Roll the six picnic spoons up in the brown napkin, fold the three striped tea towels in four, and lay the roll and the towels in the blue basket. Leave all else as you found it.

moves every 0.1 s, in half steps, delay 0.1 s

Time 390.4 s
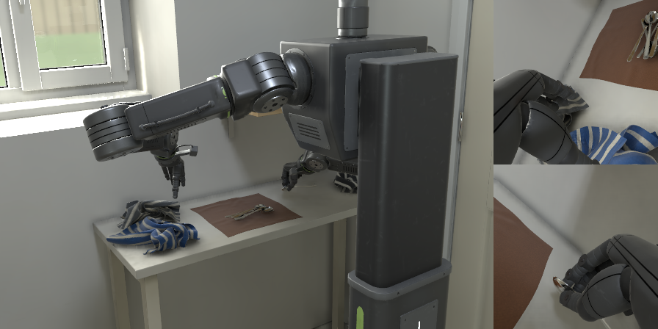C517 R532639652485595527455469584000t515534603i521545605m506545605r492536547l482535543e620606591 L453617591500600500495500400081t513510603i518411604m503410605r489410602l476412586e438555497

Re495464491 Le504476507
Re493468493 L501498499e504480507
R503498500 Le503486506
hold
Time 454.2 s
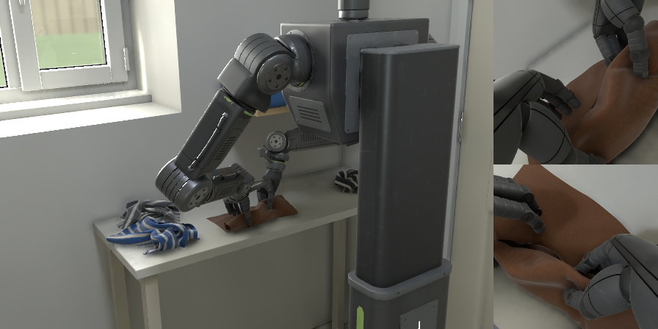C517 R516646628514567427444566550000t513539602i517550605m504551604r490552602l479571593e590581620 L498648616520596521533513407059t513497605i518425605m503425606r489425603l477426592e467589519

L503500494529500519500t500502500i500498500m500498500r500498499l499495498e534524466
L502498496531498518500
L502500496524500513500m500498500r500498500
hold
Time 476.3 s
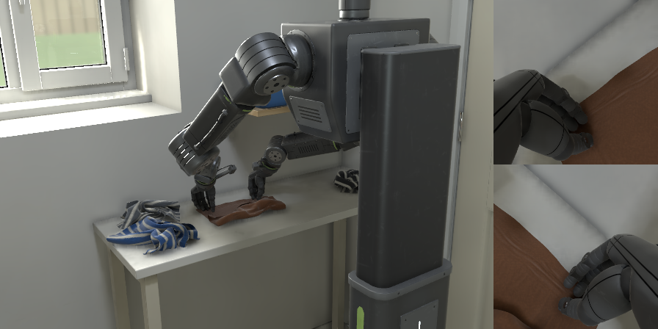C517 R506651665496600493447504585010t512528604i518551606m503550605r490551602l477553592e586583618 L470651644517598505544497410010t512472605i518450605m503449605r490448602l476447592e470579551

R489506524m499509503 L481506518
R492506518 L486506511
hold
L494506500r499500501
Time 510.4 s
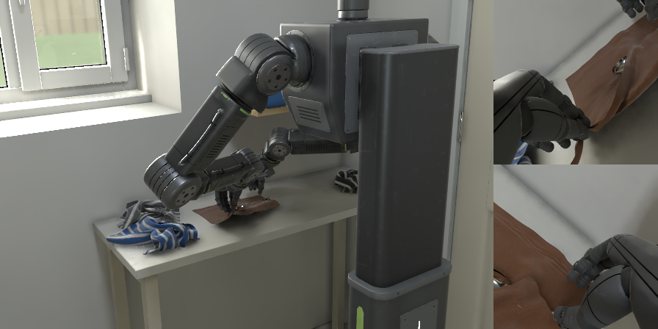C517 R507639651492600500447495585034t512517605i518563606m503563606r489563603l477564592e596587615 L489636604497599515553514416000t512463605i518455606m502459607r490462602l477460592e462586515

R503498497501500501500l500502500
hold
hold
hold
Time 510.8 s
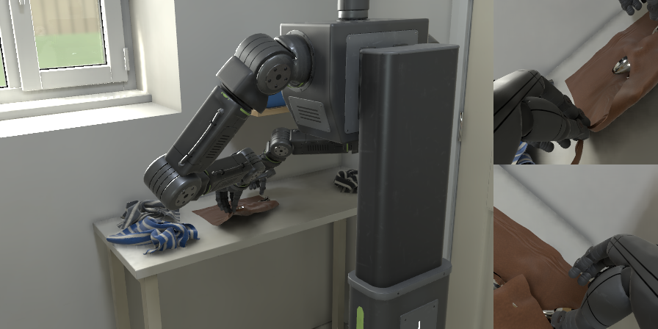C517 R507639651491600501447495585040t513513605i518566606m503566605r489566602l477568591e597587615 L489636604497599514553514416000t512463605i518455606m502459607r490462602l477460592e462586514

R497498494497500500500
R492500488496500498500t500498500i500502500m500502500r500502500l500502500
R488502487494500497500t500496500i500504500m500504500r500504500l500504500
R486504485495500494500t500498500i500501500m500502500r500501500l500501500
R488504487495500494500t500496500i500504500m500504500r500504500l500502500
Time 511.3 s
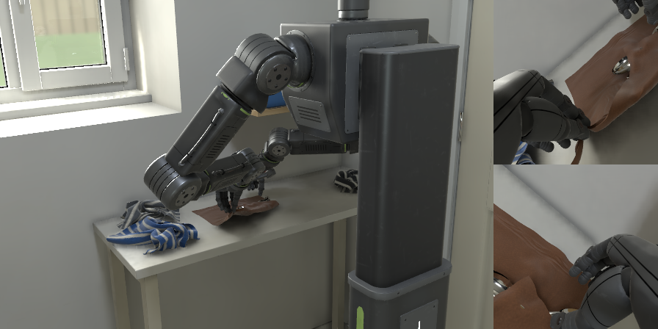C517 R505639649493600499447497585045t512511605i518568606m503568605r489569602l477571591e596587615 L489636604497599514553514416000t512463605i518455606m502459607r490462602l477460592e462586514

R488502484495500494500i500502500m500502500r500502500l500502500
R488502484494500497500t500495500i500505500m500505500r500505500l500503501
R488502484494500497500t500497500i500502500m500502500r500502500l500503500
R488504484494498497500t500496500i500504500m500504500r500504500l500502500
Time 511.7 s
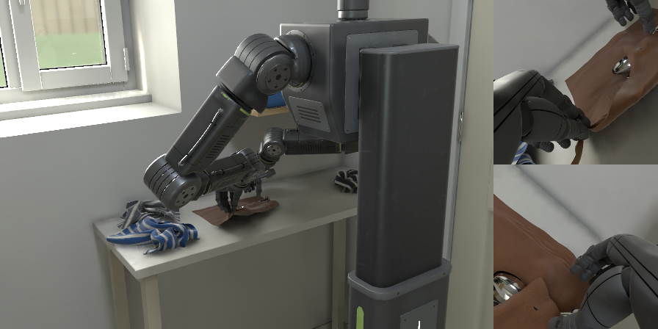C517 R503640647496600495447502585052t512507605i518572606m503572605r489572602l477574592e592587614 L489636604497599514553514416000t512463605i518455606m502459607r490462602l477460592e462586514

R488502487493498496500t500496500m500503500r500503500l500503499
R488502487t500496500i500504500m500504500r500504500l499505498
R488502487496500496500t500496500i500504500m500504500r500504500
R489504486496500496500t500496500i500504500m500504500r500504500l500504498
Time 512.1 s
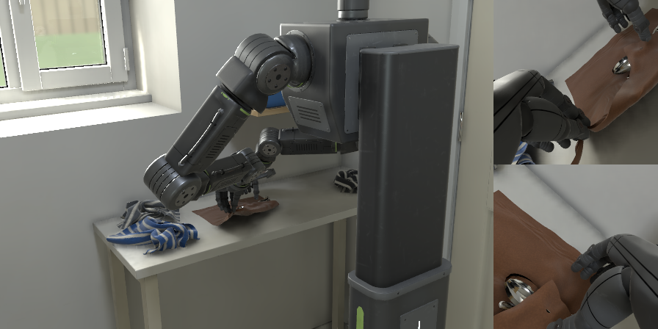C517 R501641645498600492447506584060t512503605i518576606m503576605r489576603l477577591e589587614 L489636604497599514553514416000t512463605i518455606m502459607r490462602l477460592e462586514

R490506487493500496500
R492508488492500494500
R493512493492500494500
R496514496490500493500
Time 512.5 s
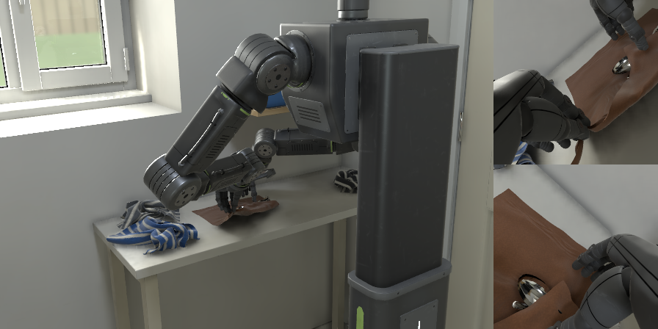C517 R499642642501599488447511584067t512499605i518579606m503579605r489579603l478577591e586587613 L489636604497599514553514416000t512463605i518455606m502459607r490462602l477460592e462586514

R497518497489500494500
R499518499487500493500 L501498499
R501518499487500493500l499503499
R503514497489500494500
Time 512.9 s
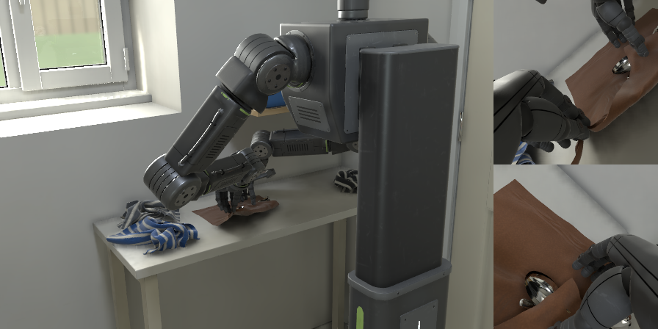C517 R498645642506598481448519583067t512499605i518579606m503579605r489579603l478578591e582586613 L489636604497599514553514416000t512463605i518455606m502459607r490462602l477460592e462586514

R504510493493500496500
R506504492
R507500487499500499500
R509498486
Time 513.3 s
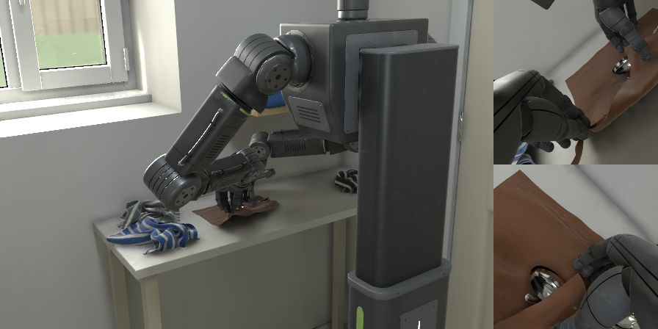C517 R499647641508597477448524582067t512499605i518579606m503579605r489579603l477580590e580586613 L489636604497599514553514416000t512463605i518455606m502459607r490462602l477460592e462586514

R510496485
R512494486
R512494486
R509492486
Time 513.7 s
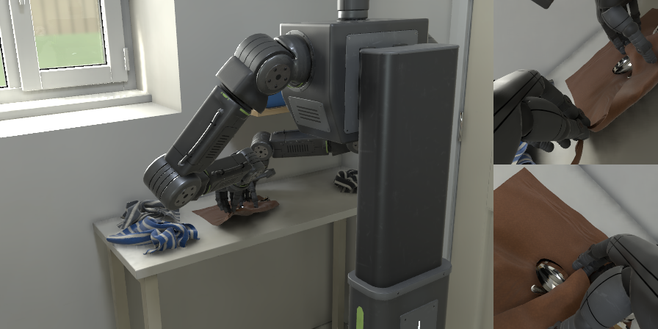C517 R500647639508597477448524582067t512499605i518579606m503579605r489579603l477581590e582587612 L489636604497599514553514416000t512463605i518455606m502459607r490462602l477460592e462586514

R507488487
R507486490
R507486490e508496506
R507486490
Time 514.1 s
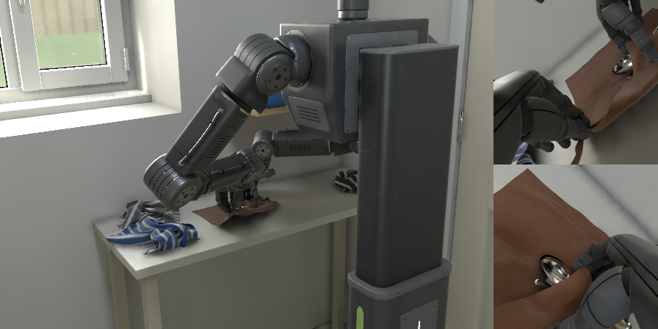C517 R502645637508597477448524582067t512499605i518579606m503579605r489579603l477581590e584587612 L489636604497599514553514416000t512463605i518455606m502459607r490462602l477460592e462586514

R506486489
R507486490
R507488490
R507490493
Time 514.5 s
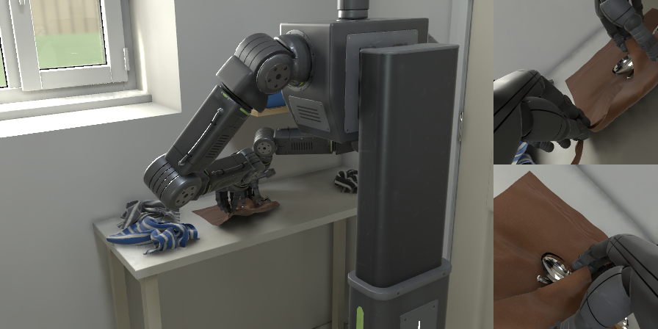C517 R503643635508597477448524582067t512499605i518579606m503579605r489579603l477581590e586587613 L489636604497599514553514416000t512463605i518455606m502459607r490462602l477460592e462586514

hold
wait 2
R500500500t500501500m501498500r500498500l500498501
R499500501501500501500t500503501i500501500m501499500r500496500l500496502
R497500503t501516501i500494501m500496500r500496500
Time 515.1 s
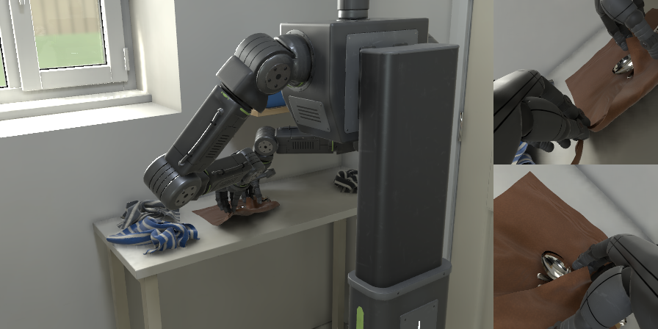C517 R503642635508597477448524582067t512499605i518579606m503579605r489579603l477580590e587587613 L489636604497599514553514416000t512463605i518455606m502459607r490462602l477460592e462586514

R498500504t500503500i500498500m500496500l500497501
R498500504501500501500t500499499i500494499m500495500r500496500l500497501
R498500504t500496499i500494499m500495500r500496500l500495501
R500500503t500500499i500499499m500495500r500496500l500496500
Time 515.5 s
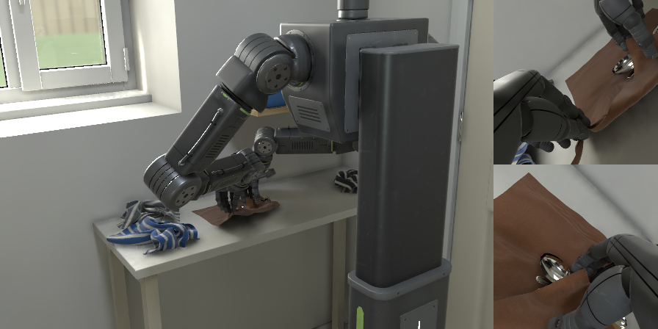C517 R502642635508597477448523582056t512506605i518575606m503574605r489575603l477576591e586587613 L489636604497599514553514416000t512463605i518455606m502459607r490462602l477460592e462586514

R500502503501500501500t500505500i500496500m500495500r500495500l500496500
R500502503t500504500i500495500m500496500r500495500l500497500
R498502504503500500500t500504500i500495500m500495500r500495500l500495500
R500500506t500503500i500495500m500496500r500496500
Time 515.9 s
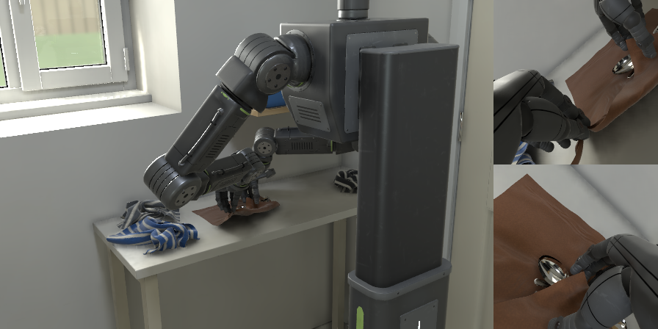C517 R502643636507597478448522582049t513508605i518569605m504568606r489569603l477570592e586587613 L489636604497599514553514416000t512463605i518455606m502459607r490462602l477460592e462586514

R498500504503500500500t500504500i500495500m500495500r500495500l500496500
R500500503t500504500i500495500m500496500l500497500
R500500503503502503500t500507500i500495500m500495500r500494500l500496500
R500500503t500505500i500496500l500496500
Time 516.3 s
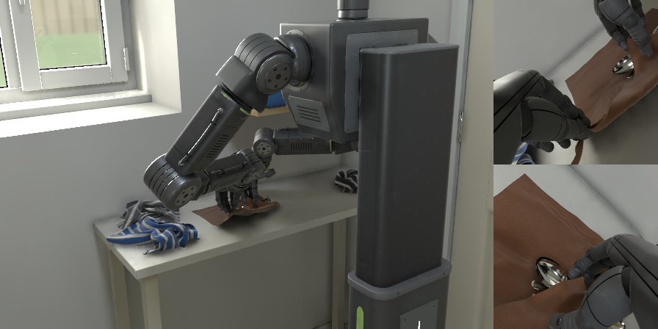C517 R502643637507598479448522583039t513512605i518563605m504563606r489563603l477565592e585587613 L489636604497599514553514416000t512463605i518455606m502459607r490462602l477460592e462586514

R498500504t500505500i500494500m500495500r500495500l500496500
R498500504501500501500t500505500l500496500
R498500504t500505500i500495500m500495500r500495500l499496500
R500502503t500505500l499496500
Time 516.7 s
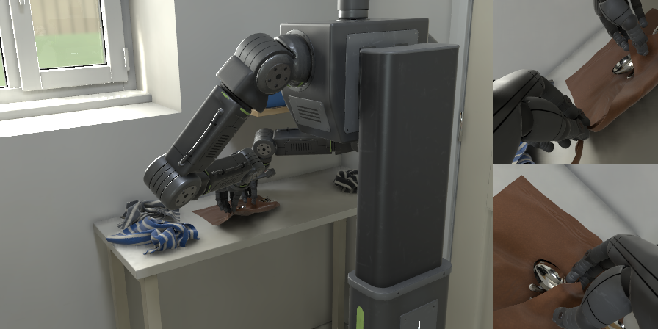C517 R501643638506598480448520583027t513518605i518557606m504557606r489558603l477560592e585587613 L489636604497599514553514416000t512463605i518455606m502459607r490462602l477460592e462586514

R500502503501500501500t500506500i500495500m500495500r500495500l500495500
R498500504t500506500l500496500
R498500504t500506500i500495500m500495500r500495500l500494500
R498500504503500500500t500506500
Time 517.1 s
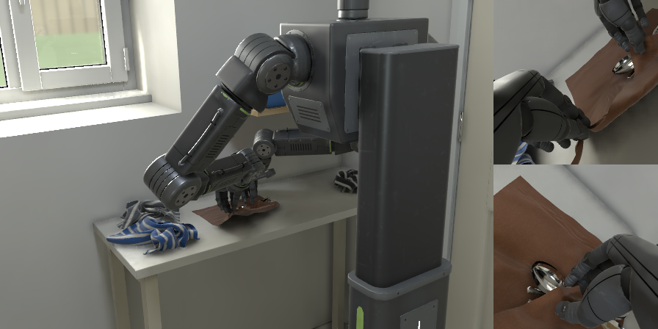C517 R501644639505598481448519583015t513524605i518552606m504552606r489552603l477554592e585587613 L489636604497599514553514416000t512463605i518455606m502459607r490462602l477460592e462586514

R500500503t500508498i500495499m500497499r500493499l500493500
R500500503t500503500i500497500m500497500r500497499l500497500
R500500503501500501500t500505500i500495500m500495500r500494500l500494500
R500500503i500495500m500495500r500495500l500494500
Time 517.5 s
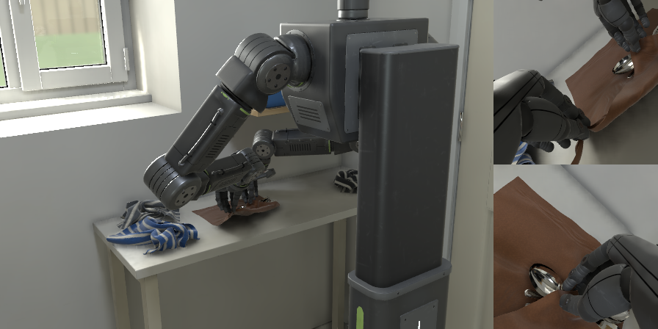C517 R500644640506598482448518584003t513532604i518547605m504548605r489546602l477548592e584586613 L489636604497599514553514416000t512463605i518455606m502459607r490462602l477460592e462586514

Rt500505500i500494499m500494500r500495500l500494500
Rt500506500i500494499m500494500r500495500l501495500
Rt500507499i500494498m500494499
Rt500512497i499495498m500496498
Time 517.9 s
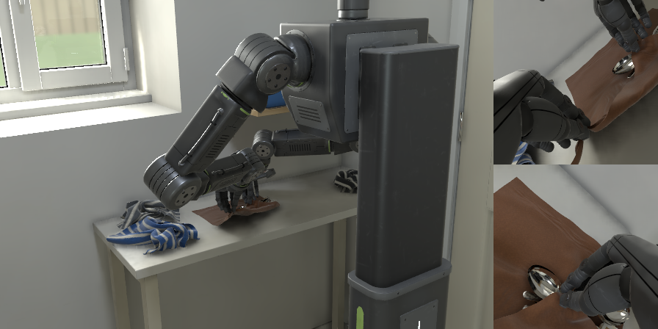C517 R500644640505598482448518584000t513533606i518544606m503543607r489541602l477541592e584586613 L489636604497599514553514416000t512463605i518455606m502459607r490462602l477460592e462586514

Rt502526490i498487495m501492496
Rt505539479i497481490m501489493
Rt506544475i497477488m501487493
Ri498476487
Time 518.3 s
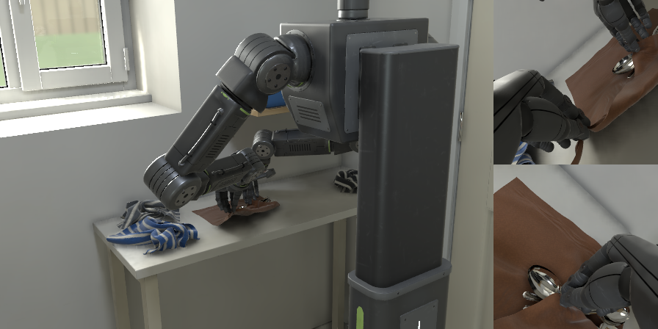C517 R500644640505598482448518584000t512534606i517543606m504541606r489538602l477540592e584586613 L489636604497599514553514416000t512463605i518455606m502459607r490462602l477460592e462586514

Rt505539476
hold
hold
R510494496506500503500 L501500499
R517488492510500505500 L500502497
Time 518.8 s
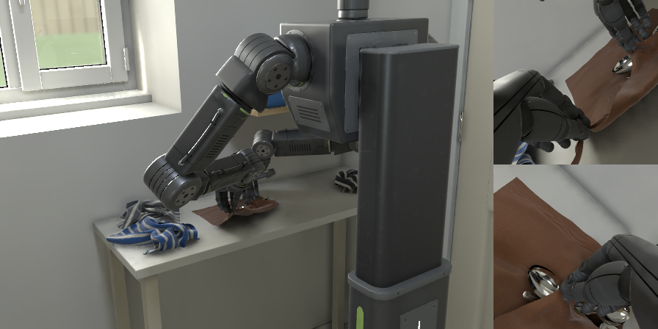C517 R500644640505598482448518584000t513540604i519544606m503540606r489538602l477540592e584586613 L489636604497599514553514416000t512463605i518455606m502459607r490462602l477460592e462586514

R523486489511500506500 L502502496
R527484488511500506500 L502502496
R526484489513500507500 L503502497
R526484489514500506500 L501502499
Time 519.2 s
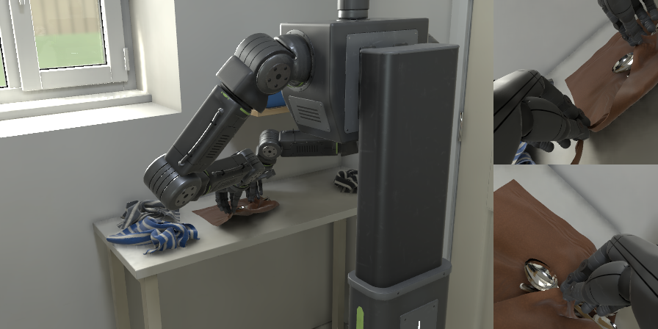C517 R504642639501599489447510584000t513540604i519544606m503540606r489538602l477540592e589588613 L489637603497599515553514416000t512463605i518455606m502459607r490462602l477460592e462586514

R524486488514500506500 L503502497
R524486488511500506500 L502502496
R524486488511500506500 L502504496
R524486488511500506500e533502500
